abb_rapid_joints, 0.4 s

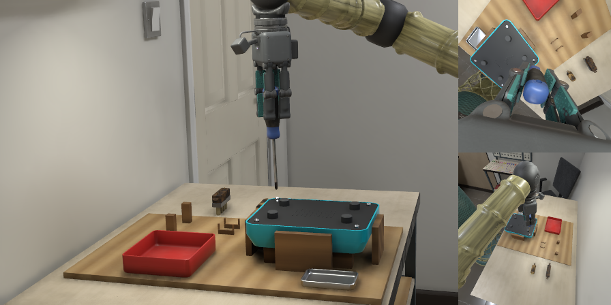R joints 114 33 91 101 -67 -99 -140, 678 -40 1124, 0 0 -100, 50 -86 0, 31. Torso joints 530. Base. Camera 394 1362 1339, 25 -95 -20, -97 -25 -4
MoveAbsJ [114.0,32.9,90.7,101.2,-67.3,-99.1,-140.0], vmax, fine, tool0;
g_MoveTo 30.5;
Set_torso [530.4];
Set_base [0.0,0.0,0.0];

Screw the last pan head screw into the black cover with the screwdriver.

MoveAbsJ [113.4,33.2,89.8,102.3,-68.0,-97.8,-139.6], vmax, fine, tool0;
g_MoveTo 0.0;
Set_base [0.0,0.2,0.0];
